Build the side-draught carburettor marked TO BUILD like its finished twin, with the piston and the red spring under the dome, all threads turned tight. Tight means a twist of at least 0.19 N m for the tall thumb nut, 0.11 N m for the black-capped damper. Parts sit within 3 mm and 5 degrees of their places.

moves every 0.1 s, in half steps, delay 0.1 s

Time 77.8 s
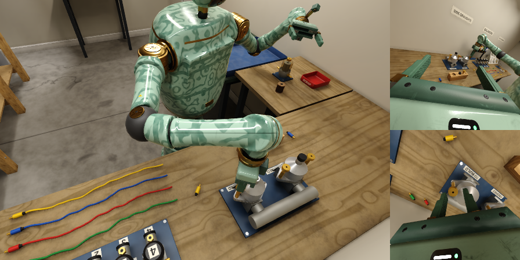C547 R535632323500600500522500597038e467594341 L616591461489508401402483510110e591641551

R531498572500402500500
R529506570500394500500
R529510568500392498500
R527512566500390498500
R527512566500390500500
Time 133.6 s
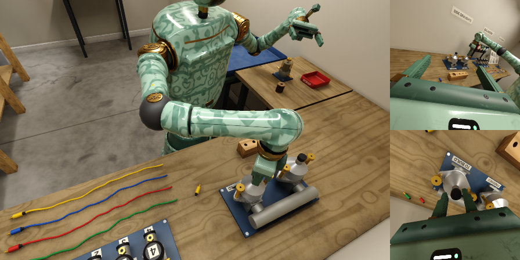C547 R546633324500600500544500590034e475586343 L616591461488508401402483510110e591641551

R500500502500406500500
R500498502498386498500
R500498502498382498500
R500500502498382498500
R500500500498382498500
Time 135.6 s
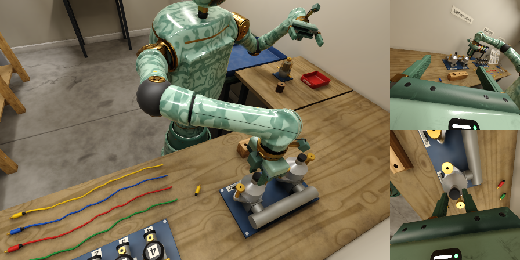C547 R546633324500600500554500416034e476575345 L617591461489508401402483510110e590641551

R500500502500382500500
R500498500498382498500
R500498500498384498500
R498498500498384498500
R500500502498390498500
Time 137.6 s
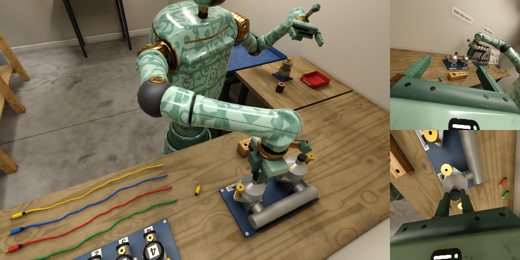C547 R546633324500600500507500400025e476577345 L617591461489508401402483510110e591641551

R496498498500622502500
R496498498502620502500
R496498498502620502500
R496498498502620502500
R496498498502620502500
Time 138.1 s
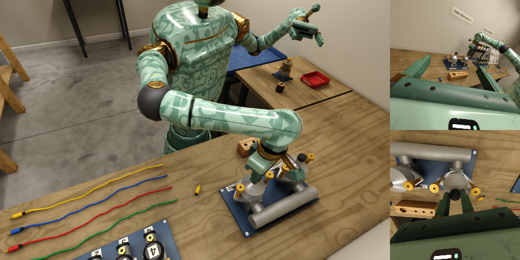C547 R546633324500600500413500450025e475579344 L617591461489508401402483510110e591641551

R496498498502620502500
R496498498502620502500
R496498498502620502500
R496498498502620502500
R496498498502622502500
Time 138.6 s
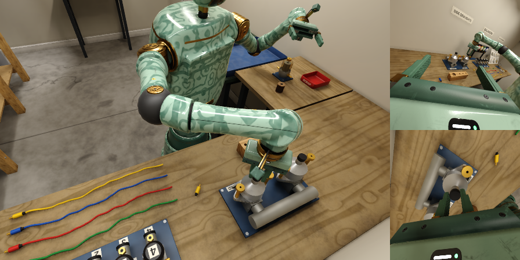C547 R546633324501600500417500555026e475582343 L617591461489508401402483510110e591641551

R496498500502614502493
R500500502500572502500
R500500500500534502500
R500500500500526500500
R500500500500532500500
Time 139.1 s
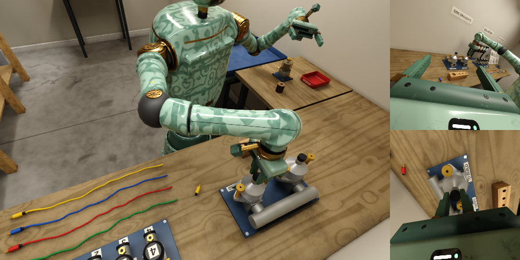C547 R546633324500600500471500596025e475584343 L616591461489508401402483510110e590641551

R500500498500524500500
hold
hold
R502498498500514500500e498494502
R502498498500528500500
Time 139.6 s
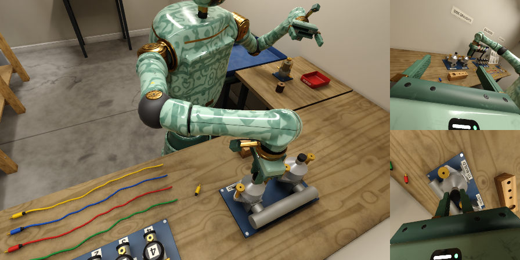C547 R546633325500600500485500599025e475584343 L616591461489508401402483510110e590641551

R500500498500530500500
R500500498500522500500
R500500498500512500500
hold
hold
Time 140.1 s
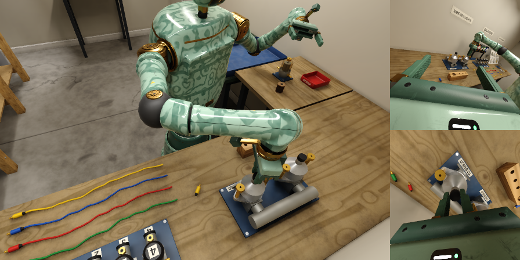C547 R546633325500600500504500600025e476585343 L616591461489508401402483510110e590641551

R500500496500502500513
hold
R500498500
hold
R500496502
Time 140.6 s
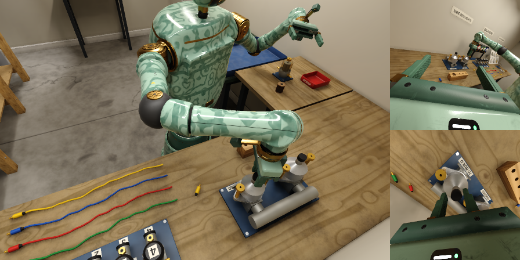C547 R546633324500600500505500600038e476584343 L617591461489508401402483510110e590641551

R498482500
R498464502498494498503
R492452510496472494500
R486450518494444490510
R484456518490420488500
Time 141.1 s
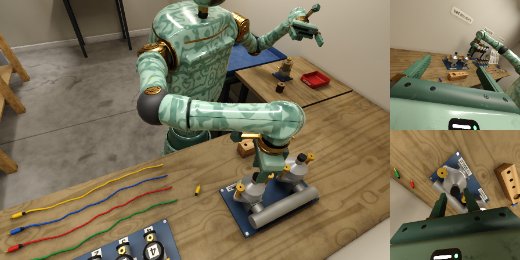C547 R545625326503600499490502600051e472580343 L617591461489508401402483510110e590641551

R486466518488406486511
R486474520484400486500
R486474520480398486504
R484476520476400488500
R484476520472400488500
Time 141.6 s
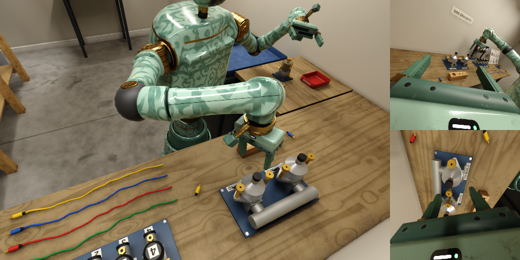C547 R541617330518598494418518554066e459578343 L617591461488508401402483510110e590641551

R484476520470402490500
R486476522466402491500
R486476522462402493500
R484476520460404495500
R484476520458406495500e458494511
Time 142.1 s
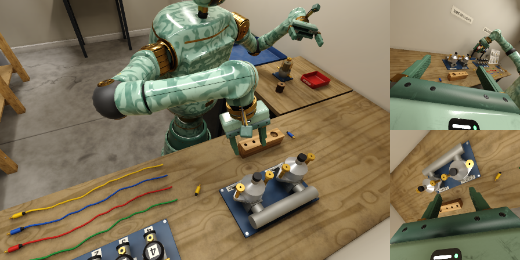C547 R537611336534593488412527461066e447578344 L616591461488508401402483510110e590641551

R482476522456410495500
R480478524456420497500
R480480526462434499500
R482484522476458498500
R486492516488480500500
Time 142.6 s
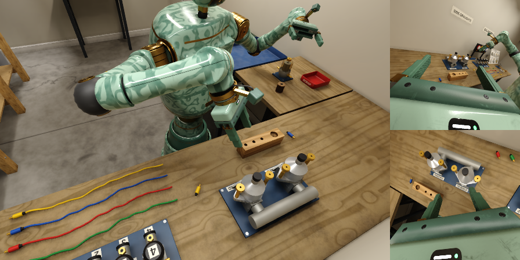C547 R533605342547587484463503407066e436578347 L616591461488508401402483510110e590641551

R492496508
hold
hold
hold
hold
hold
